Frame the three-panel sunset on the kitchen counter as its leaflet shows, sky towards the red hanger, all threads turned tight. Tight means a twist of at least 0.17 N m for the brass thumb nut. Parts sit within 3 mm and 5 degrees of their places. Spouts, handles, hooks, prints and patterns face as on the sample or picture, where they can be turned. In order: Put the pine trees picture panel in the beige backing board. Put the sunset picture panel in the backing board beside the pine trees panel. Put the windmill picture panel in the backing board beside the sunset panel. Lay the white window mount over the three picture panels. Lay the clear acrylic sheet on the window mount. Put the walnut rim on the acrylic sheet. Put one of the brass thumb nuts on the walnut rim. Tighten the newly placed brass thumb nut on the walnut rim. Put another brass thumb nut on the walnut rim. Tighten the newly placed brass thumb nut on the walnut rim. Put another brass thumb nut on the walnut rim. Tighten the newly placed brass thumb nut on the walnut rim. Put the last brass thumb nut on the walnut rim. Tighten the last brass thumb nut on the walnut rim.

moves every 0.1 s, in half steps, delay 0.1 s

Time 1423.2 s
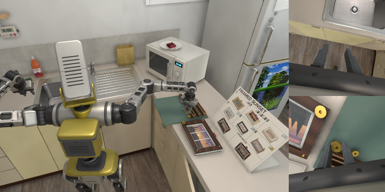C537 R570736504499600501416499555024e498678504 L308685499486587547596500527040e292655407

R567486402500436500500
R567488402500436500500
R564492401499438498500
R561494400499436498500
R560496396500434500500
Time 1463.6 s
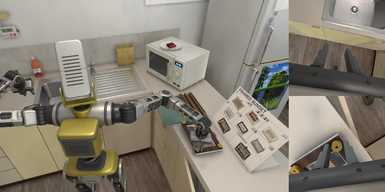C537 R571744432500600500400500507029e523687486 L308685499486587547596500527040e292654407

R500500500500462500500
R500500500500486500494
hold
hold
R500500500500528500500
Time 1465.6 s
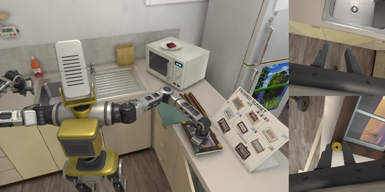C537 R571744431500600500582500557024e525679486 L308685499486587547596500527040e292654407

R501500502500618500500
R501500502500616500500
R501500502500616500500
R501500502500618500500
R501500502502618499500
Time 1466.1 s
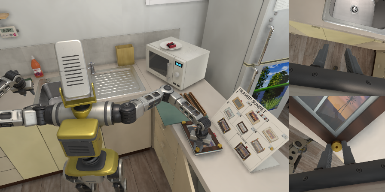C537 R571744431500600500588500453024e525677486 L308685499486587547596500527040e292654407

R501500502502618499500
R503500501500618500500
R503502501500618500500
R503502501500618500500
R503502501500614500500
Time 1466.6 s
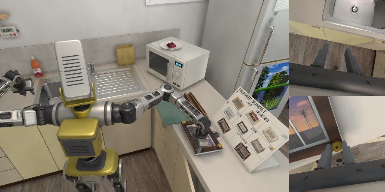C537 R571744431500600500498500400024e525675486 L308685499486587547596500528040e292654407

R503502501500596500500
R503500501500572500500
R503500501500540500500
R502500499500510500510
R502500499500474500500
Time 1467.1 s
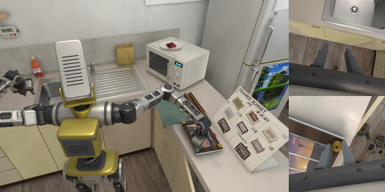C537 R571744432500600500429500429024e526674485 L308685499486587547596500527040e292654407

R500500500500444500500
R500500500500416500500
R500500500500394500500
R500502500500384500500
R500502500500382500500
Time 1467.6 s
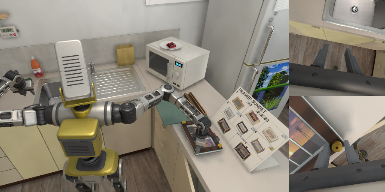C537 R571744431500600500480500402034e525675485 L308685499486587547596500527040e292654407

R500500500500382500500
R500498500500382500500
R500500500500384500500
R499500498500384500500
R500500500500382500500
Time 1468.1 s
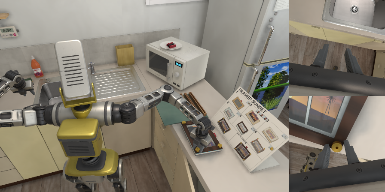C537 R571744432500600500578500438034e525677486 L308685499486587547596500527040e292654407

R500500500500382500500
R500500500500382500500
R500500500501382502500
R500500500501382502500e500502500
R500500500500382500500
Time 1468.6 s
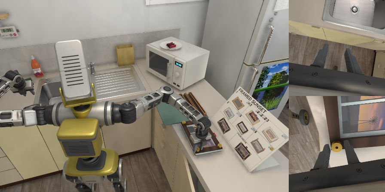C537 R571744431500600500591500542034e525679486 L308685499486587547596500527040e292654407

R500500500500384500500
R500500500500384500500
R500500500500382500500
R500500500500382500500
R500500500500382500500
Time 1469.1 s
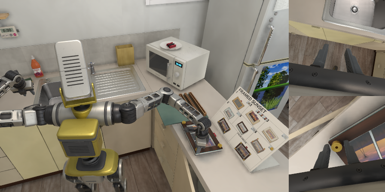C537 R571744431500600500505500600034e524681486 L308685499486587547596500528040e292654407

R500500500500382500500
R500500500500382500500
R500500500500382500500
R500500500500382500500
R501500502500386500494
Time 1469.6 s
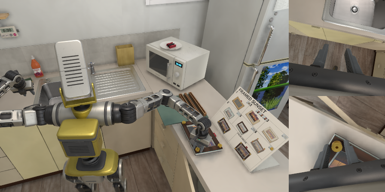C537 R571744431500600500413500549034e524685486 L308685499486587547596500527040e292654407

R500500500500406500500
R500500500500430500500
R500500500500460500494
hold
R500500500500498500494
